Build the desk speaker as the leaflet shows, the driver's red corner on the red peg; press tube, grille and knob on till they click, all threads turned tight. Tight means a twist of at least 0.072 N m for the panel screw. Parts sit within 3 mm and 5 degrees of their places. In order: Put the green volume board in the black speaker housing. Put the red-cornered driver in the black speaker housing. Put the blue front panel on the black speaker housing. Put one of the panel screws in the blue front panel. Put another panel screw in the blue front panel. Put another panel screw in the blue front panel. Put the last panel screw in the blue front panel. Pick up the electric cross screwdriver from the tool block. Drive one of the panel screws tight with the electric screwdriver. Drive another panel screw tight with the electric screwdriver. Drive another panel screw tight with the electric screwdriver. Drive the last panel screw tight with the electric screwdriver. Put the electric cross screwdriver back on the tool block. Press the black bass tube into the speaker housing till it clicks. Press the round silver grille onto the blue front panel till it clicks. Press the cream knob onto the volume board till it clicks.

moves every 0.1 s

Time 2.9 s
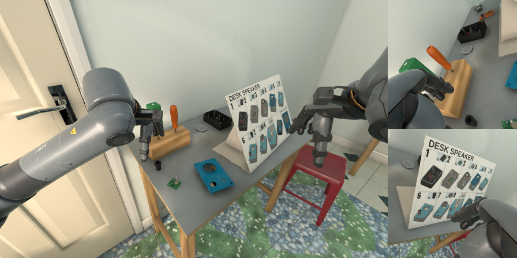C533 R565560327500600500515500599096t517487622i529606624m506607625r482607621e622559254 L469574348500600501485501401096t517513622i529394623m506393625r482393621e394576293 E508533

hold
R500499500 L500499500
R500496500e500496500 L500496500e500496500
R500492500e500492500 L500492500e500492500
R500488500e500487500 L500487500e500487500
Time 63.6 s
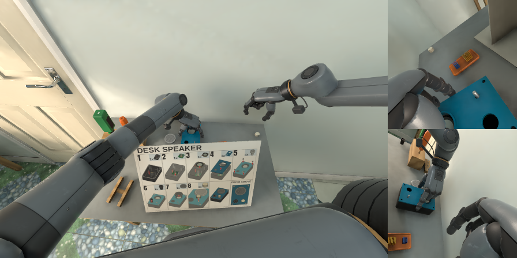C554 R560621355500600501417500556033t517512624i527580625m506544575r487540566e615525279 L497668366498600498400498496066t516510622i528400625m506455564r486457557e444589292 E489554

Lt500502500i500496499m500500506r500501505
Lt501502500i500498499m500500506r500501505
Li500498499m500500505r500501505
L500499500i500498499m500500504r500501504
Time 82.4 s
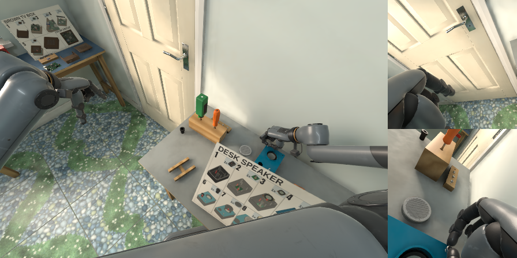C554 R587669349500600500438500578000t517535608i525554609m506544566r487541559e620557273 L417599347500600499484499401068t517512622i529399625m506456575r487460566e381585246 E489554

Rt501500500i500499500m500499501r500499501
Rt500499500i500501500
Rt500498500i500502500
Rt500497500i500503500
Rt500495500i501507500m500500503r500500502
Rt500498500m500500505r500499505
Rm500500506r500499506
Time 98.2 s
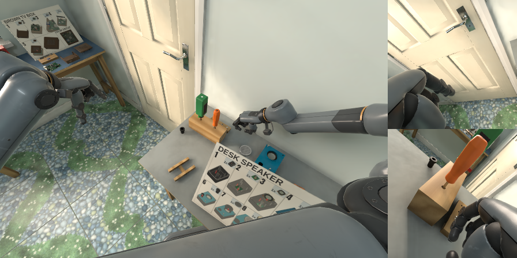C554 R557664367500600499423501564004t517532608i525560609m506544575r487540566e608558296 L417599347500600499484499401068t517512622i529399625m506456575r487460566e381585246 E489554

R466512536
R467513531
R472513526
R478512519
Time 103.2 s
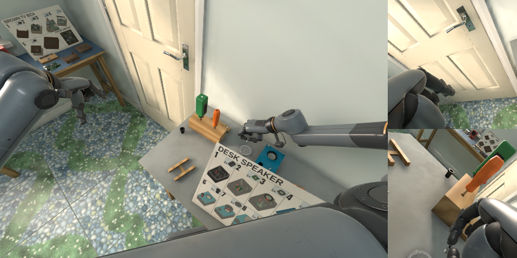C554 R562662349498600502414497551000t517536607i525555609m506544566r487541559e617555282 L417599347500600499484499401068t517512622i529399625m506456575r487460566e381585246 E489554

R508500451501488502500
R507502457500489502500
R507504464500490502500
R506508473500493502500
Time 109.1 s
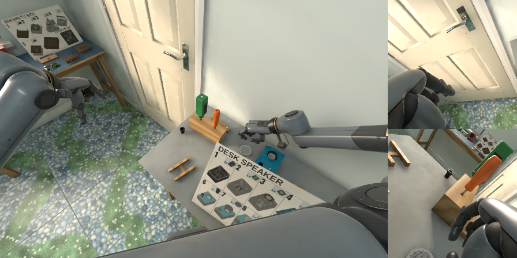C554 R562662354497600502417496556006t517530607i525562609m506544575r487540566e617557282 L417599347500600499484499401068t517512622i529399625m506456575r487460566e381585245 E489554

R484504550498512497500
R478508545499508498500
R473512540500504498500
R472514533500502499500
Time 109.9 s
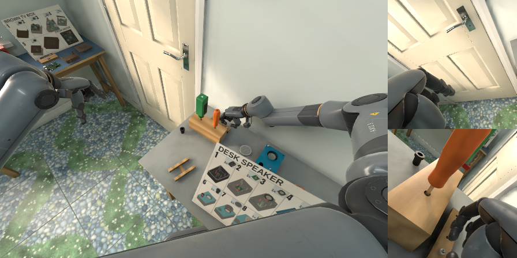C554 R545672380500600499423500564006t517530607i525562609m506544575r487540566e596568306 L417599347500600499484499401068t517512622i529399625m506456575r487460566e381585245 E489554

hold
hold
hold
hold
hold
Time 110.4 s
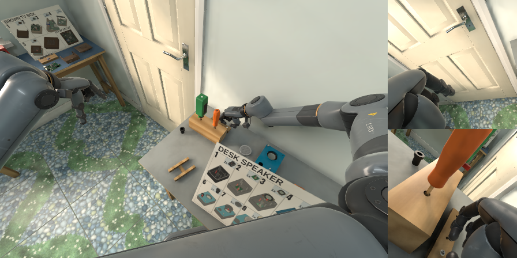C554 R545672381500600500423500564006t517530607i525562609m506544575r487540566e595569306 L417599347500600499484499401068t517512622i529399625m506456575r487460566e381585246 E489554

R499507501
R499513501500499500500
R500514500
R501511500
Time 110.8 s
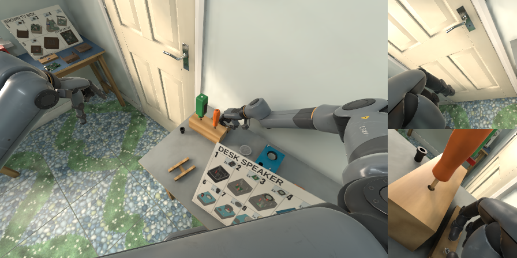C554 R544676381500600500423500563006t517530607i525562609m506544575r487540566e593573306 L417599347500600499484499401068t517512622i529399625m506456575r487460566e381585246 E489554

R500506500
hold
R500500500
hold
Rt500503500i500497500
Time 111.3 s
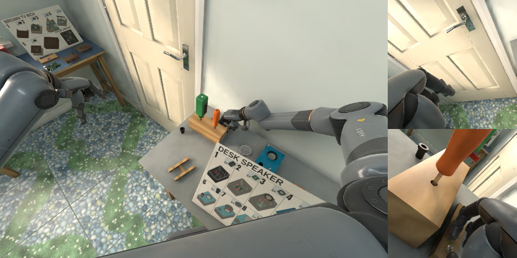C554 R545678381500600500423500564006t517530607i525562609m506544575r487540566e592574306 L417599347500600499484499401068t517512622i529399625m506456575r487460566e381585246 E489554

Rt500505500i499495500
R500499500500501499500
Rt500503500i499495500
Rt500502500i499495500
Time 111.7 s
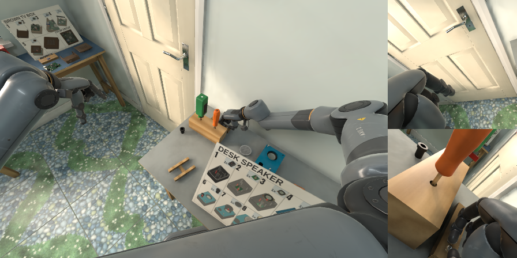C554 R545678381501600500423501564000t517535607i525556609m506544575r487540566e592574306 L417599347500600499484499401068t517512622i529399625m506456575r487460566e381585246 E489554

Rt500503500i499495500
Rt500499500i500499500
Rt501502499i500498498m500500499r500500499
Rt501503498i500497497m500500497r500500497
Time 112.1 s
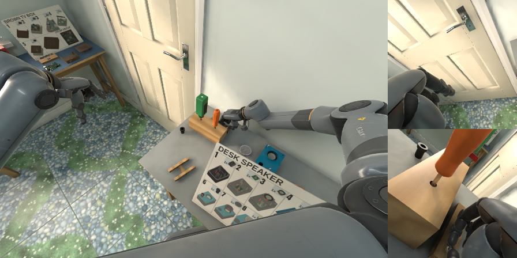C554 R545678381501600500423501564000t517535608i525554609m506544574r487540566e592574306 L417599347500600499484499401068t517512622i529399625m506456575r487460566e381585246 E489554

hold
Rt501505498i500496498m500500497r500500497
R500500500m500500497r500500497
Rt501504498i500497499m500500497r500500497
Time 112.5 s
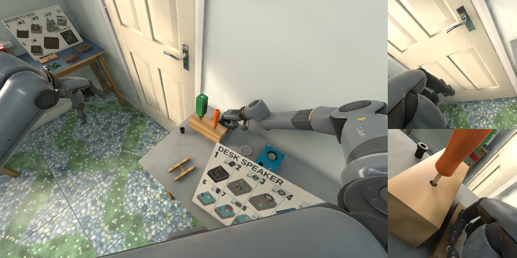C554 R545678381501600500423501564000t517535608i525554609m506544570r487540562e592574306 L417599347500600499484499401068t517512622i529399625m506456575r487460566e381585246 E489554

Rt501503498i500498499m500500497r500501498
R500498500
R500496500
R500494500m500500501r500500501
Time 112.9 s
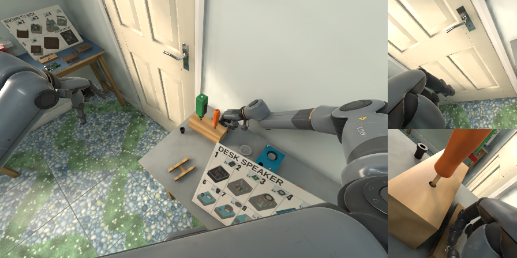C554 R545677381501600500423501564000t517535607i525554609m506544568r487541560e593573306 L417599347500600499484499401068t517512622i529399625m506456575r487460566e381585246 E489554

R501491499
R506483494
R514476488
R524476478
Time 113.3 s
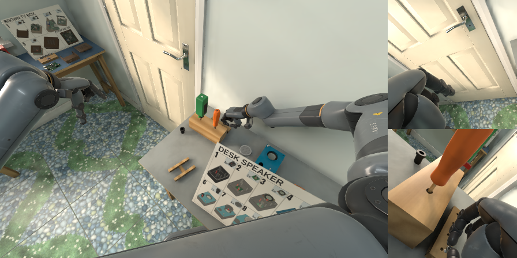C554 R547670378501600500423501564000t517535607i525554609m506544569r487541561e598566304 L417599347500600499484499401068t517512622i529399625m506456575r487460566e381585245 E489554

R533479470500500501500
R538485466500502501500t500503499i500497499
R541490466500505500500m500500499r500500499
R542494467499507500500t501504498i500496498
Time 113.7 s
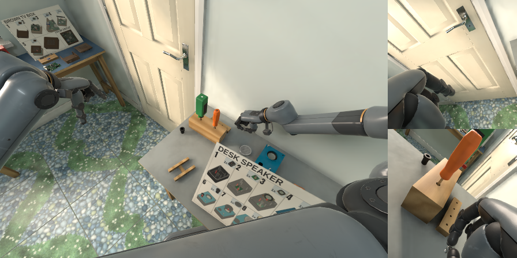C554 R562663365501600501426500567000t517535607i525554609m506544568r487541561e611557291 L417599347500600499484499401068t517512622i529399625m506456575r487460566e381585246 E489554

R543497468499508501500t501505498m500500498r500501498
R544498468500508501500m500500498
R545498468500508500500
R545499468500508500500r500500499
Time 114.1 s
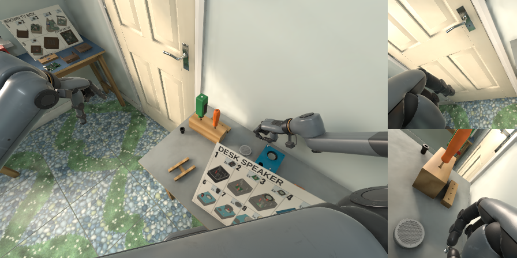C554 R581662351500600500434500575000t517535608i525554609m506544566r487542559e620553274 L417599347500600499484499401068t517512622i529399625m506456575r487460566e381585246 E489554

R543500470500508500500
R539502472500508500500
R533504476500506500500
R525509482500504500500
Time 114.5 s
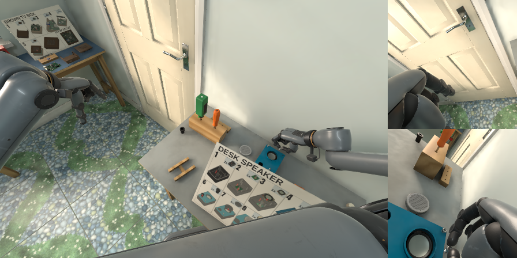C554 R597662339500600501443499582000t517535608i525554609m506544566r487542558e624550261 L417599347500600499484499401068t517512622i529399625m506456575r487460566e381585246 E489554

R517512488500503500500
R508508494
hold
hold
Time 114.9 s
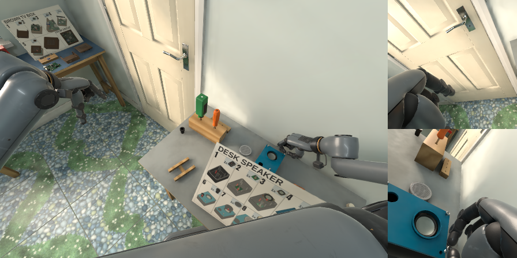C554 R601665336499600501445499583000t517535608i525554609m506544566r487542558e624553257 L417599347500600499484499401068t517512622i529399625m506456575r487460566e381585246 E489554

hold
R499502500499500499500
R499505501
R499506502
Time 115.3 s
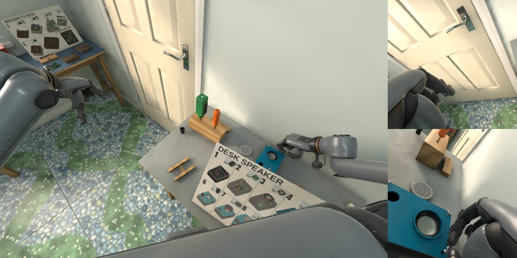C554 R601666336500600500445500583000t517535608i525554609m506544566r487542558e624553259 L417599347500600499484499401068t517512622i529399625m506456575r487460566e381585246 E489554

R499506501
R499504500
R499503499
R500503500
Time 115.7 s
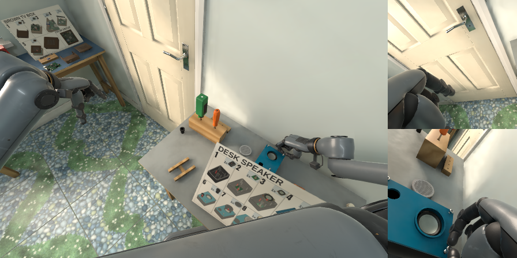C554 R601668336500600500445500583000t517535608i525554609m506544566r487542558e624555259 L417599347500600499484499401068t517512622i529399625m506456575r487460566e381585246 E489554

R500503500
R500503500
R500503500
R500502500t502504498m500500499
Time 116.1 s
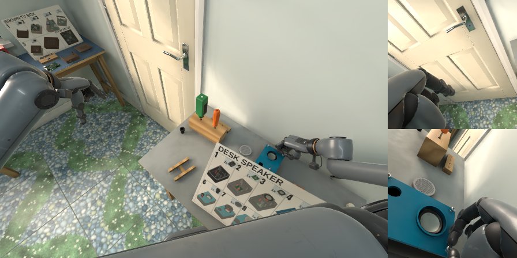C554 R601669336500600500445500583000t517535608i525554609m506544566r487542558e624556259 L417599347500600499484499401068t517512622i529399625m506456575r487460566e381585246 E489554

Ri500497499m500501500r500500501
Rt502503499m500500501
hold
Rt502505498
R501500499
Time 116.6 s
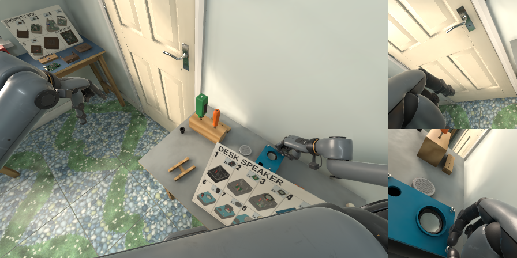C554 R601669336500600500445500583000t517535608i525554609m506544567r487542559e624556259 L417599347500600499484499401068t517512622i529399625m506456575r487460566e381585246 E489554

R501499499t501505498i500496498m500500499r500500499
hold
R500500501
R499500501
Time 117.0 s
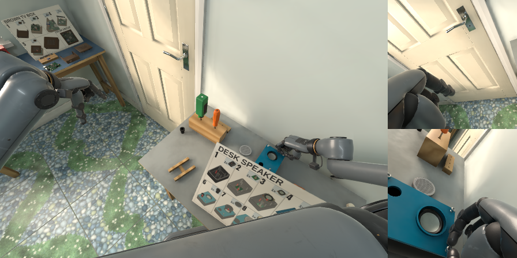C554 R601669336500600500445500583000t517535608i525554610m506544566r487542558e624556259 L417599347500600499484499401068t517512622i529399625m506456575r487460566e381585246 E489554

hold
R499500499
Rt501504498i500497498
Rt501503498m500500501r500500501
R500500499m500500502r500499502
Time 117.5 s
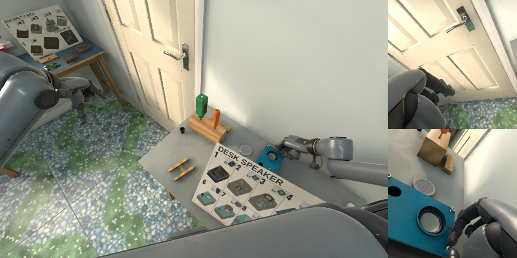C554 R601669336500600500445500583000t517535608i525554609m506544566r487542558e624556259 L417599347500600499484499401068t517512622i529399625m506456575r487460566e381585246 E489554

Ri500498499
R500500500m500500502
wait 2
Rt501502499i500499499
Rt500500501i500499500m500500499
Rt500499500i500501500
Rt500498500i500502500
Rt500497500i500503500
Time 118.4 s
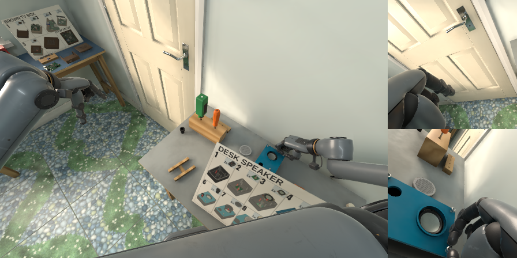C554 R601669336500600500445500583000t517534608i525555609m506544568r487541560e624556259 L417599347500600499484499401068t517512622i529399625m506456575r487460566e381585246 E489554

Rt500495500i501507500m500500503r500500502
Rt500498500m500500505r500499504
Rm500500505r500499505
Rt500501500m500500504
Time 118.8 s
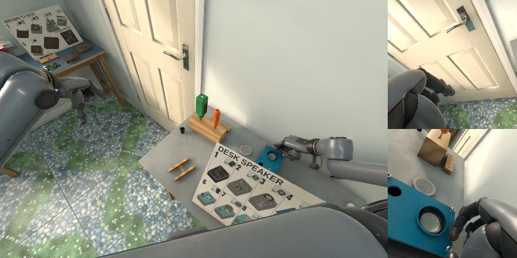C554 R601669336500600500445500583005t517531608i525561609m506544573r487540565e624556259 L417599347500600499484499401068t517512622i529399625m506456575r487460566e381585246 E489554

Rr500500502
Rr500500501
Rr500500501
hold
R500499500
R500497500
R500494500
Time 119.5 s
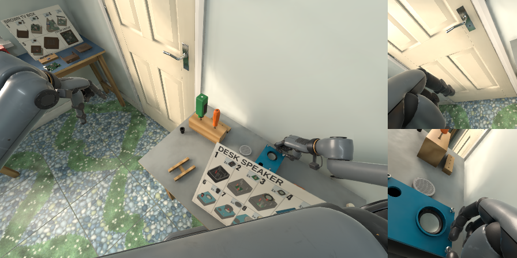C554 R601669336500600500445500583005t517531608i525561609m506544574r487540566e624556259 L417599347500600499484499401068t517512622i529399625m506456575r487460566e381585246 E489554

R500492500
R500490500
R500492500
hold
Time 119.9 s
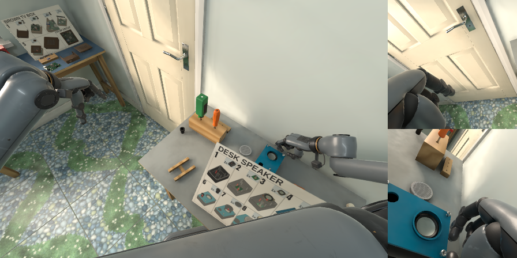C554 R601665336500600500445500583005t517531608i525561609m506544574r487540566e624552259 L417599347500600499484499401068t517512622i529399625m506456575r487460566e381585246 E489554

hold
hold
R496486501500499500500
R489473502500496500500
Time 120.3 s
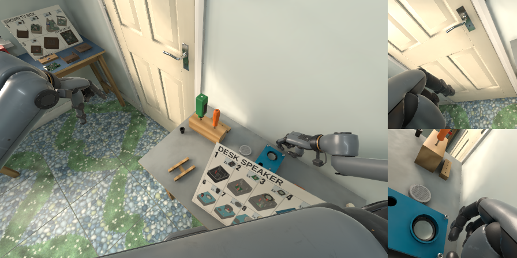C554 R600661337500600500444500583005t517531608i525561609m506544574r487540566e624550259 L417599347500600499484499401068t517512622i529399625m506456575r487460566e381585245 E489554

R476467504500491500500
R466466507500486501500
R461466509500483501500
R460469509500482500500
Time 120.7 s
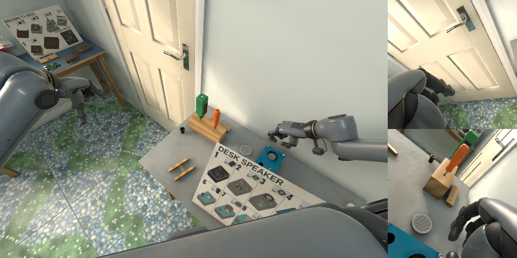C554 R586647340500600501428500569005t517531608i525561609m506544574r487540566e622538264 L417599347500600499484499401068t517512622i529399625m506456575r487460566e381585246 E489554

R459471508500482500500
R460473507500483501500
R464476507499485501500
R469479507499488500500
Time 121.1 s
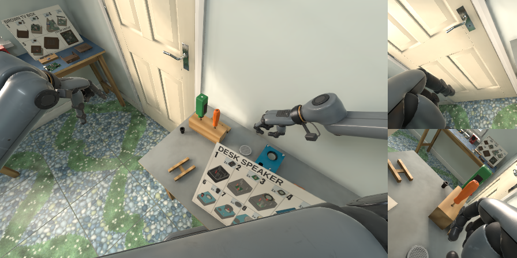C554 R569636343500600501414500550005t517531608i525561609m506544574r487540566e621537268 L417599347500600499484499401068t517512622i529399625m506456575r487460566e381585246 E489554

R475483506499493500500
R481487504
R490493502
hold
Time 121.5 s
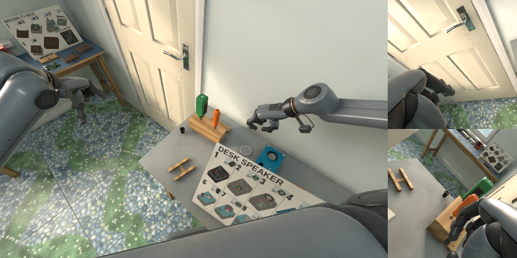C554 R563632345500600500412500547005t517531608i525561609m506544574r487540566e621538270 L417599347500600499484499401068t517512622i529399625m506456575r487460566e381585246 E489554

R499500500
hold
hold
B500500499
B500500492
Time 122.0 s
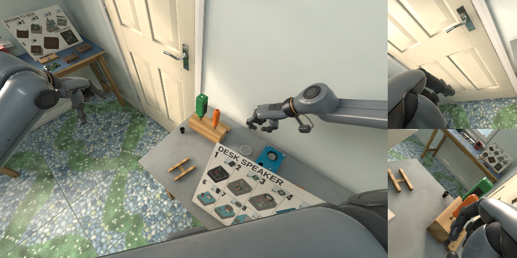C554 R563632345500600500412500547005t517531608i525561609m506544574r487540566e621539270 L417599347500600499484499401068t517512622i529399625m506456575r487460566e381585245 E489554

B500500480
R502500499 L501500500 B500500464
B500500450
L503499501 B500500438
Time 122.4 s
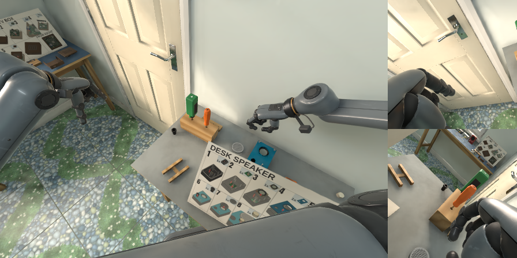C554 R563632344500600500412500547005t517531608i525561609m506544574r487540566e621538270 L417599347501600499484500401068t517512622i529399625m506456575r487460566e381585246 E489554

B500500431
B500500427
R501499499 B500500425
L500500500 B500500426
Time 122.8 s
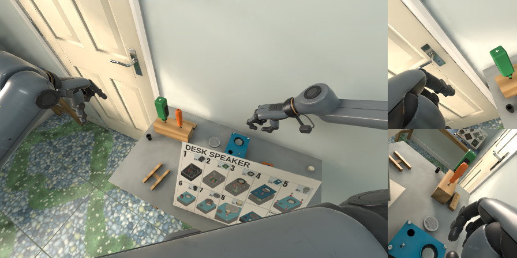C554 R563632344500600500412500547005t517531608i525561609m506544574r487540566e621538270 L417599347500600499484499401068t517512622i529399625m506456575r487460566e381585246 E489554

B500500431
B500500439
R499500500 L499500499 B500500449
B500500461
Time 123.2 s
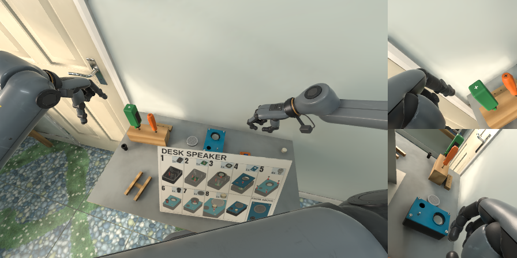C554 R563632344500600500412500547005t517531608i525561609m506544574r487540566e620538270 L417599347500600499484499401068t517512622i529399625m506456575r487460566e381585246 E489554

R498500500 B500500476
L498500499 B500500490
R498499501
L498500499
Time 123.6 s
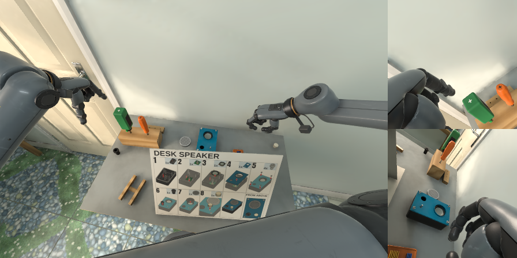C554 R563632345500600500412500547005t517531608i525561609m506544574r487540566e620538270 L417599347500600499484499401068t517512622i529399625m506456575r487460566e381585246 E489554

hold
hold
L501500500
hold
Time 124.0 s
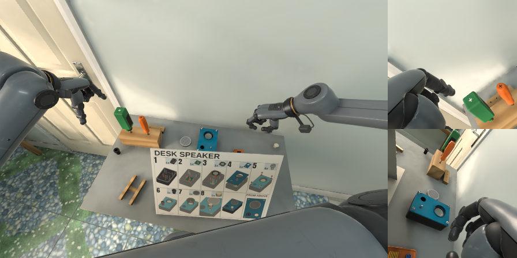C554 R563632345500600500412500547005t517531608i525561609m506544574r487540566e621538270 L417599347500600499484499401068t517512622i529399625m506456575r487460566e381585246 E489554

hold
hold
Lm500500501
Lm500499512
Li501495498m500485534
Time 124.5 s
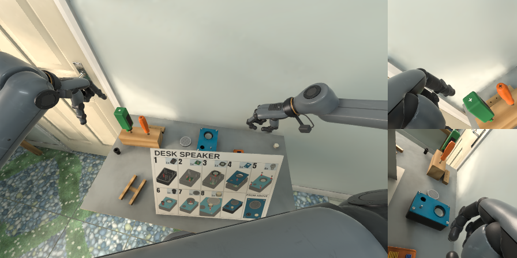C554 R563632345500600500412500547005t517531608i525561609m506544574r487540566e621538270 L417599347500600499484499401068t517512622i529399625m506456579r487460566e381585246 E489554

Lm500463545
Lm500443534
Lm500455514
Lm500473501
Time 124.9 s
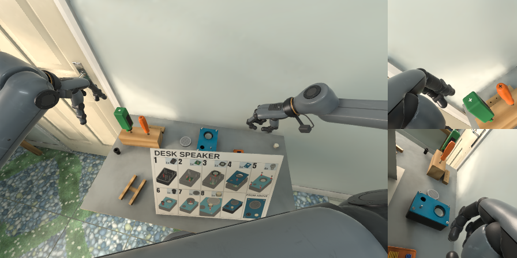C554 R563632345500600500412500547005t517531608i525561609m506544574r487540566e621538270 L417599347500600499484499401095t517513622i529399625m506403626r487460566e381585246 E489554

hold
hold
Rt504502501i500503502m500500501
Rt524513502i502522509m500499515r500499507
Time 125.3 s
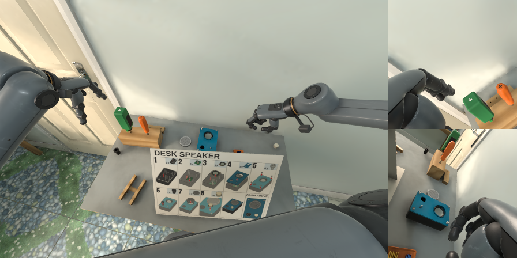C554 R563632345500600500412500547005t518532608i525562610m506544575r487540566e621538270 L417599347500600499484499401096t517513622i529399625m506393625r487460566e381585246 E489554

Rt541530496i504548508m500529545r500509533
Rt542545482i506564492m500581542r497550552
Rt522552469i506555479m500600511r492593529
Rt497544470m500572484r492588497
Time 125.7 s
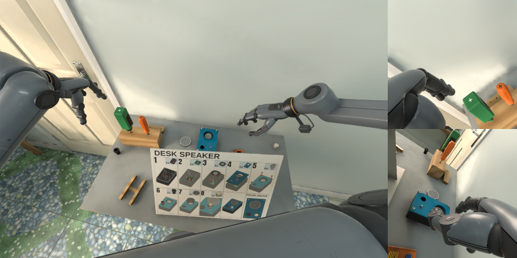C554 R563632345500600500412500547031t570577593i532630608m506618624r484590622e621538270 L417599347500600499484499401096t517513622i529399625m506393625r487460566e381585246 E489554

Rt489525482i501511489
Rt491508496i500501498m500506495
Rt496497506i499493507m500476514r501494504
Rt494489513i498486513m500422512r505447518
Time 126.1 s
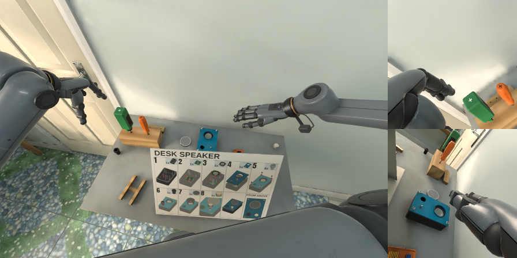C554 R563632345500600500412500547024t559599578i533639601m506640613r479637604e621538270 L417599347500600499484499401096t517513622i529399625m506393625r487460566e381585246 E489554

Rt486483515i497475518m500400472r508406493
Rt479484511i498481513m500428445r507416452
Rt483488506r503456445
Ri499492504r500492468
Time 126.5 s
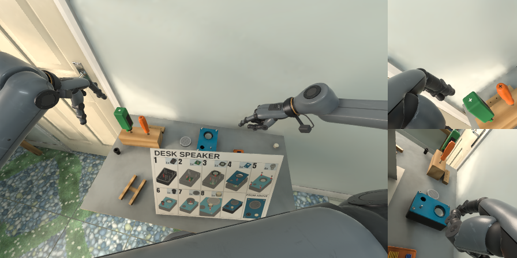C554 R563632345500600500412500547000t539581593i530616618m506540574r487537572e621538270 L417599347500600499484499401096t517513622i529399625m506393625r487460566e381585246 E489554

Rt497496503m500500493
Rt499498501m500501494r500501494
R495506501500499501500t499499501i500499500 L503504505500500501500t500495502i500503500m500505500
R487516504501497502500t499500499 L507512514501500503500t500490502i499509500m500511500
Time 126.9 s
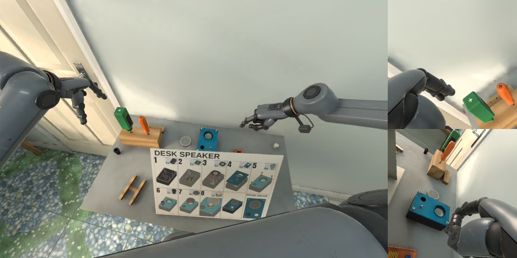C554 R562632345499600500411499546000t536577595i529610621m506540565r487537560e621540271 L417599347500600499484499401096t517512622i528400625m506394625r487460566e381585247 E489554

R479527508502494504500t500500499 L512520524501499506500t500489501i499509499m500512500
R474534510503491507500 L516525531501499510500t500489500m500512500
R472538510504488510500 L517526531502500511500i499506499m500512500
R472539510504487511500 L515525527502500511500m500505500
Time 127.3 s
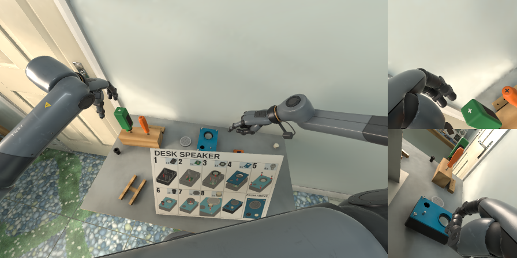C554 R551646349489599503407489534000t535578594i530610621m506540564r487537560e619559276 L423609359488599501485499401069t517497625i527411625m506411625r487460566e386587257 E489554

R474536508504488510500 L511522519502499508500t499496499i500504500m500504500
R476532507503489509500 L507519512502499505500t500498500i500503500m500503500
R482527505502492506500 L503513506501500502500t500484500i499509500m500510499r500500498
R488523504501496503500 L501506502t500497500i500501500m500501500r500500501
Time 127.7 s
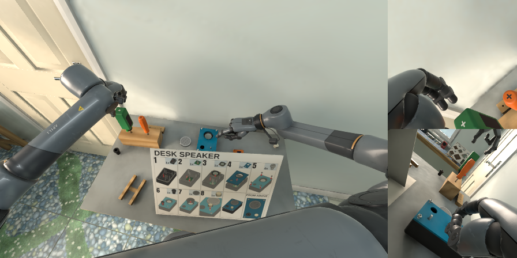C554 R541660352475597504405475518000t535578594i530610621m506540564r487537560e611578281 L426617365479598502486499401057t517491624i527417625m506417624r487460566e391590262 E489554

R494516502 Lt500490500i500503500m500503500r500500499
R498507500 Lt500505500i500496500m500496500r500500501
Lm500497500
hold
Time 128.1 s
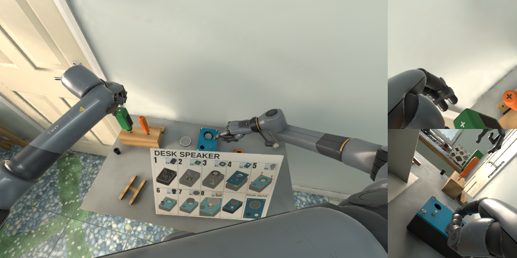C554 R539664353475597505405474517000t535578594i530610621m506540564r487537560e609582282 L426617365479598503486500401056t517489624i527417625m506416624r487460566e391590262 E489554

hold
R500505500 Li500499500
R500510500
R500512500 L500500500
